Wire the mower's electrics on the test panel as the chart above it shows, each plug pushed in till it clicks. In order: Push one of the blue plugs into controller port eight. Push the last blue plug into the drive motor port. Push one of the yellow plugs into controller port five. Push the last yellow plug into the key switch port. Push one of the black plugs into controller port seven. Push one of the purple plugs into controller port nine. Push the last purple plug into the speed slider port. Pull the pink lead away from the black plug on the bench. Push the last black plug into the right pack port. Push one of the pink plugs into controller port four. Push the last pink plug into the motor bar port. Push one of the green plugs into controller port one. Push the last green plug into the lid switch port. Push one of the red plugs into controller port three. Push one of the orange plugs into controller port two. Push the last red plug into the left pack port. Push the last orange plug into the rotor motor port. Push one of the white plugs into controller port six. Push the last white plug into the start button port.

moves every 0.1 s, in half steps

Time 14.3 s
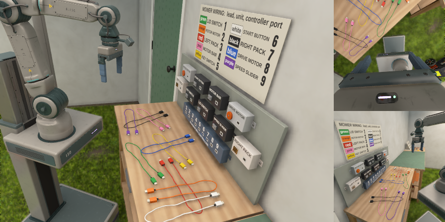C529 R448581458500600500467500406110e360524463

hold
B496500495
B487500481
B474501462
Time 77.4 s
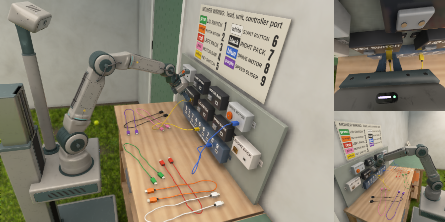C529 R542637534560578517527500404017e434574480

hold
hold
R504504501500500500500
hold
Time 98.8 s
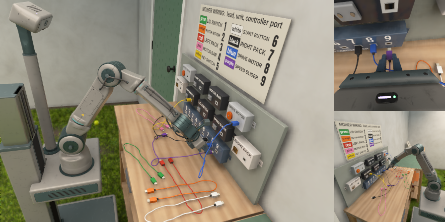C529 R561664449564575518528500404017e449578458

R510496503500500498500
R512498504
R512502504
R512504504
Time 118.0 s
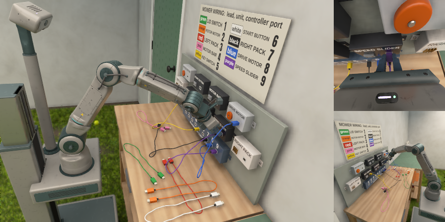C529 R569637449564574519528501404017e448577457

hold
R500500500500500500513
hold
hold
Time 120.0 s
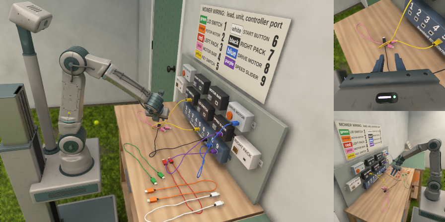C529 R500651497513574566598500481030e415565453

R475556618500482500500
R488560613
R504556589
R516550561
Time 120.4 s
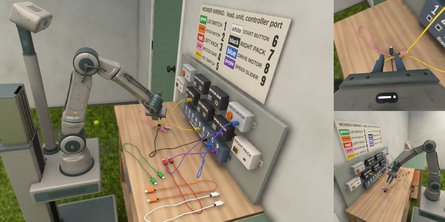C529 R498661517509574567599500486030e423567459

R516532531
hold
R502500500500500500500
hold
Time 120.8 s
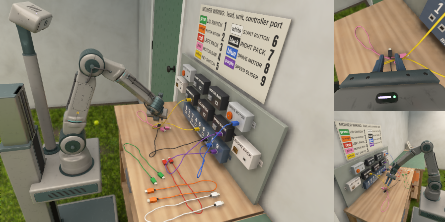C529 R500665521509574567599500486030e428569461

hold
hold
hold
R480498515496492499492
R455496532490482501500
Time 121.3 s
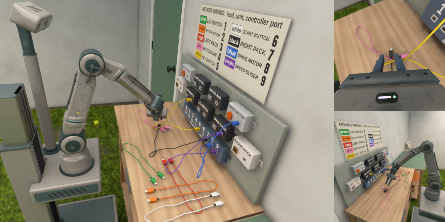C529 R499665521508574566599500488030e427568461

R435494547482468501500
R430494553476454501500
R436496552472446496500
R447500545473446494500
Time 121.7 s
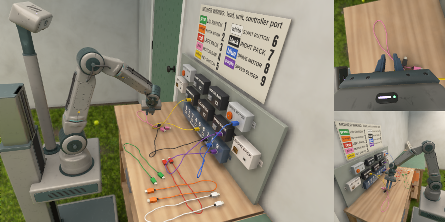C529 R486664531491584554599499517022e425568465

R458506539473446492500
R465512533473444490500e514512544
R471522530473444488500
R476536525476448486500
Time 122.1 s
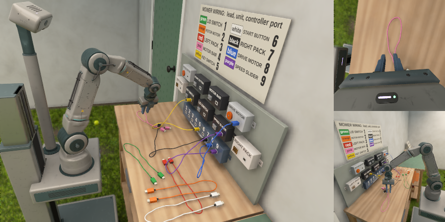C529 R477667539481594527582500557022e428570473

R485560520484462488500
R490576517491476491500
R493572509497488495500
R498554502
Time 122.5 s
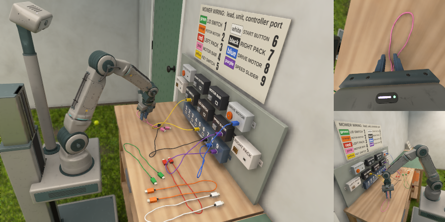C529 R475681542482597518572500570022e433575481

R498528498500500500500
hold
R500500500
hold
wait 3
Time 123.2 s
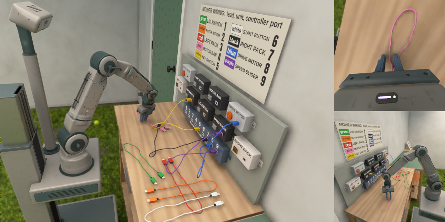C529 R475684542482597518572500570022e434575482

R500500500500500500478
hold
hold
hold
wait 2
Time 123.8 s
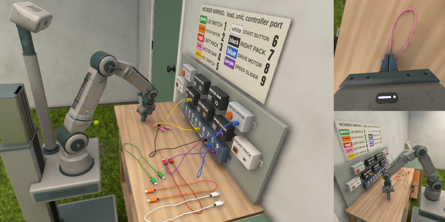C529 R475684542482597518572500570003e434576482

R502488498
R507466495
R511444493
R511430491
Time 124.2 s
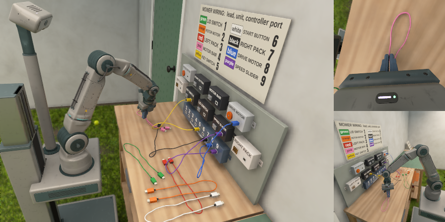C529 R476678541482597519572500570003e432574480

R503426492
R491424495
R470436500500494500500
R447456505500482500500
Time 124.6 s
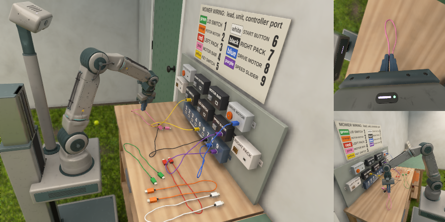C529 R475663540482597518571500570003e426570475

R430480506500474502500
R424500508500470502500
R424516508500470502500
R426528508500470500500
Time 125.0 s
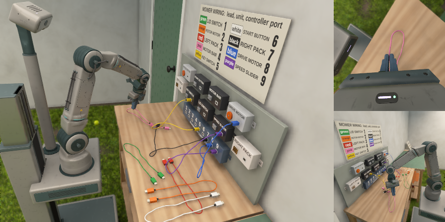C529 R458663542478597514554500584003e421568472

R432538507500470500500
R437546505500472500500
R445554502500474500500
R451560501500478500500
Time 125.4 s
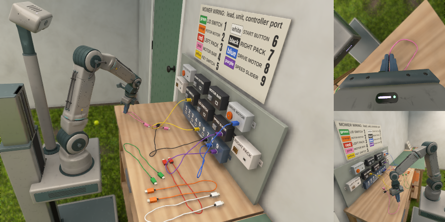C529 R446673543476597509536500593003e420569474

R459560502500484500500
R469556502500492500500
R482542501
R492520499
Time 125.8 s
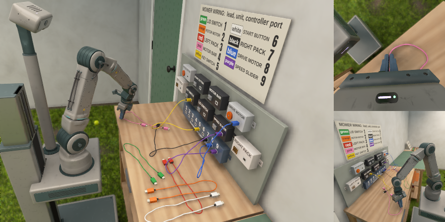C529 R440683543475597508531500595003e422570478

R498504500
hold
R500500500
hold
hold
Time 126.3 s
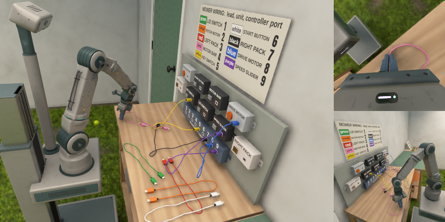C529 R440683543476597508531500595003e422570479

R504476499500500500527
R511450495502502502500
R530424486503518506500
R550416477505536511500
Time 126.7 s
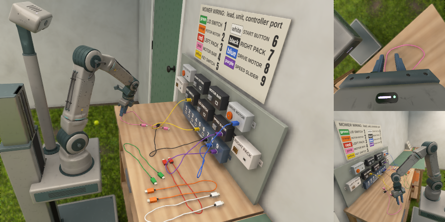C529 R442674542474596510535500594030e419569474

R569426469508552515500
R577446468512562518500
R583466469514568518500
R587476470516568516500
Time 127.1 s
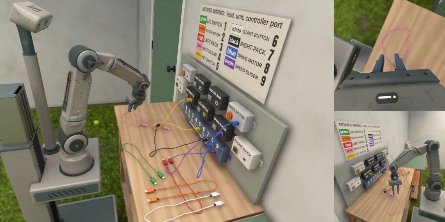C529 R460661535472591531574500567030e418567466

R589486470518568515500
R593494473521568511500
R596502475521568509500
R600508476522568505500
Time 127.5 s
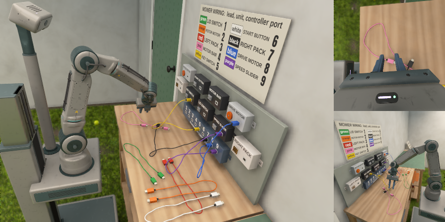C529 R476660530483583552595500531030e420567463

R606520479522566503500e524506503
R603528484520562501500
R588532492514544500500
R563530499508526499500
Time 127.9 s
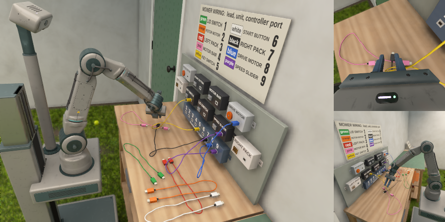C529 R497665527506575566599501490030e427569464

R534520503
R512508504500504498500
hold
hold
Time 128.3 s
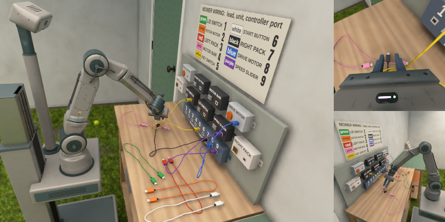C529 R501668527510574566599500484030e430570465

hold
hold
hold
R493518505500504500500
R490536511500510500500
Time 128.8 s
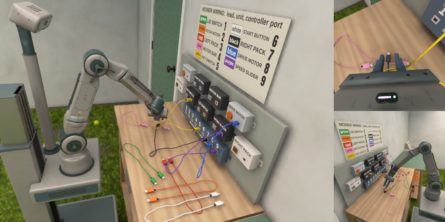C529 R501670528511574566598500483030e430570465

R490554511500514500500
R495560507498514500500
R496552501
R498538500500504500500
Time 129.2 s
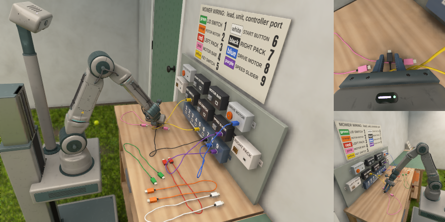C529 R500680530516575565597500475030e434572468

R500520498
hold
hold
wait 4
R500500500500500500470
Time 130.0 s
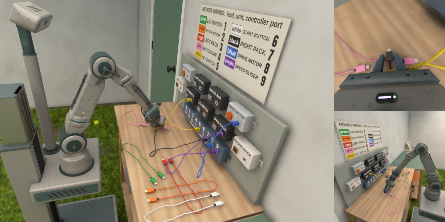C529 R500682529517574565597500475030e436573468

hold
hold
hold
R492490501
R479476505
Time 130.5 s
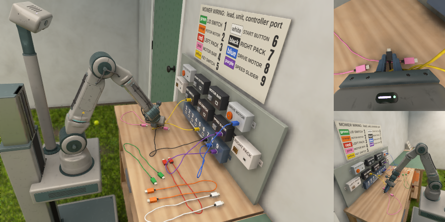C529 R499682530517574565597500475017e436572468

R452460497
R424452479
R410442453496504501500
R414434433487510504500
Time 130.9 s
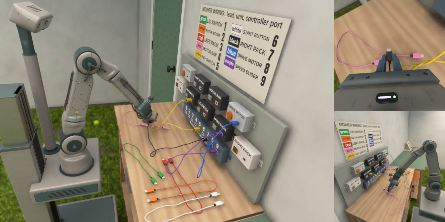C529 R488674527517574565597500474017e419566461

R431426420481516505500
R448420408477522509500
R466416400474524511500
R481416394474526512500
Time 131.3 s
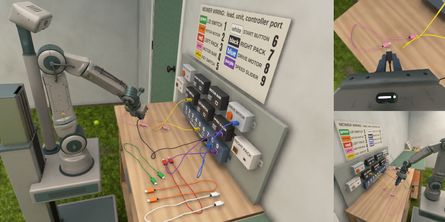C529 R474656508521584550592500461017e391564448

R493418392476526513500
R503418389480528511500
R510420386484526510500
R518422385487526508500
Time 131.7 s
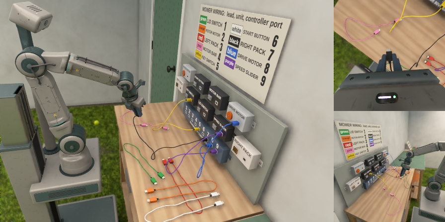C529 R473640485522591534583500445017e377567446

R526426385489526507500
R533430383493526505500
R539436382497526504500
R547442381500526500500
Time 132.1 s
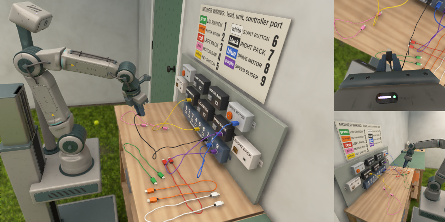C529 R479625462524594526572500431017e377567447

R553448384500526498500
R559454385503524494500
R567462386505524491500
R574470387508524487500
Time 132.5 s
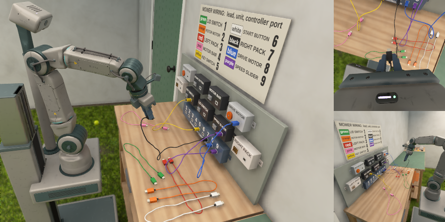C529 R491616439532592523559500419017e388565448

R582478390510526485500
R589488395511524481500
R597500401509524479500
R602510407507522479500
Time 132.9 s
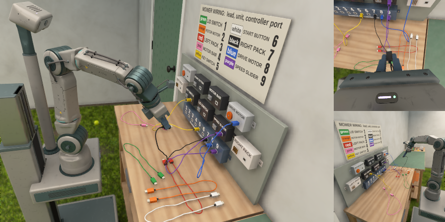C529 R509613417546586523545501411017e406564447

R608520418507522479500
R615530429507520479500
R619540446507518481500
R623550461504514484500
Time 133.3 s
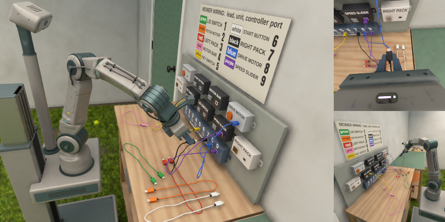C529 R531618402559578521532500405017e427568444

R622556477504510488500
R622560491
R619560505
R617558518
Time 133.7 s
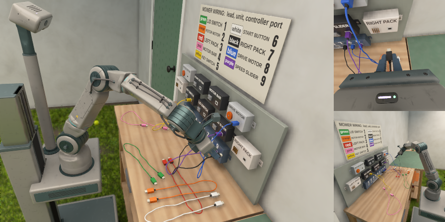C529 R553629399564575519529500404017e448578440

R604548523
R582534524
R552518517
R525506512
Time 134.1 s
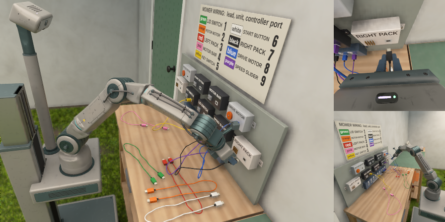C529 R573638403564575519528500404017e461587438

hold
hold
hold
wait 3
R502498500
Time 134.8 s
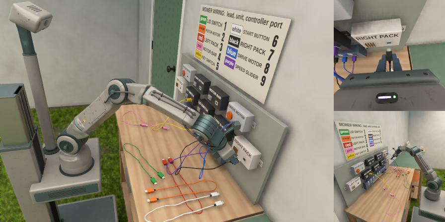C529 R574638404564574519528500404017e461588438

R504494501
R508494501
R510496501
R512500502
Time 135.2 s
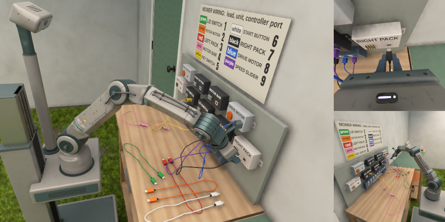C529 R576637404564574519528500404017e462589438

R512500502
R512502502
R510502503
R510504503
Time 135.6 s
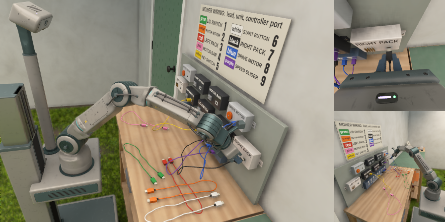C529 R578637404564574519528500404017e464590438

R512504504
R512502504
R512500504
R514500504
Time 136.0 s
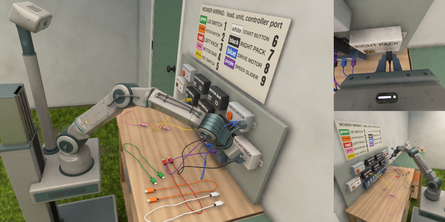C529 R579638405564575519528500404017e466592437

R518500504
R518500504
R519500507
R523500507499502496500
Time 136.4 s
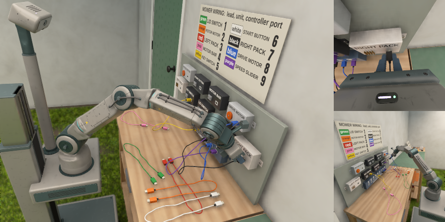C529 R581638405563575519529501404017e467594437

R523500507
R515500506
R512500504
R508500503
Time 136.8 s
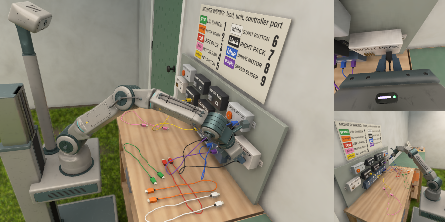C529 R581638405563575518528500404017e468594437

R504500503
R504500503
R504500501
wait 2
R500500500500500500500
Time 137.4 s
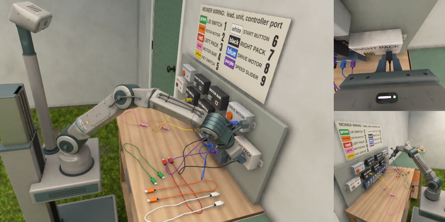C529 R581638405564575518528499404017e467593438

hold
hold
hold
R502500500500500500513
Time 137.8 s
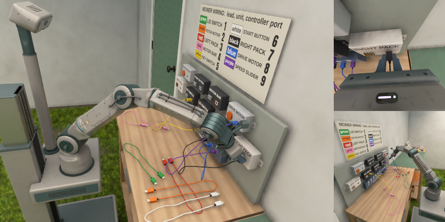C529 R581638405564575518528499404017e467593438

hold
R500500500
hold
R490494499
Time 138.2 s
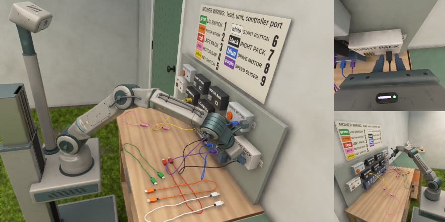C529 R581638405564575518528499404030e467593438

R473482494502500498500
R443468490
R409464487
R386470494500504500500
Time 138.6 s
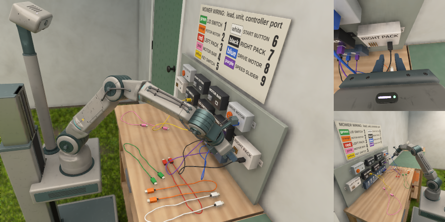C529 R568632403565574519528500404030e458585439

R376480509500510500500
R375490529500514502500
R382500552500516502500
R391508570500518502500
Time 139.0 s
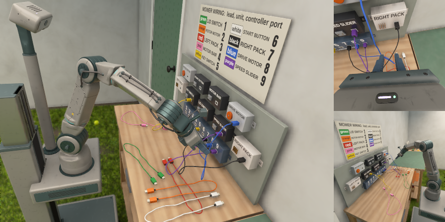C529 R543630410567573512517500402030e433570446

R401514585500518502500
R412516595500518502500
R423516602500516502500
R432518610500516502500
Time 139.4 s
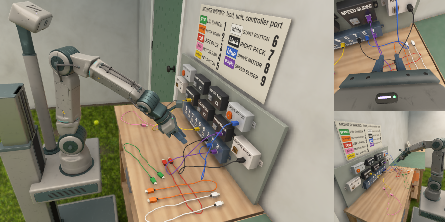C529 R527633427567574504506500400030e407564449

R440520613500516502500
R445520616500514500500
R451522616500514500500
R455524619500514502500
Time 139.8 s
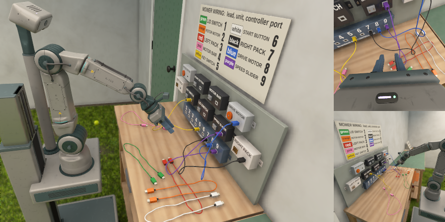C529 R516637450568574497496499400030e393564450

R459524619502514502500
R461526622502512500500
R465528622500512500500
R468530625500512500500
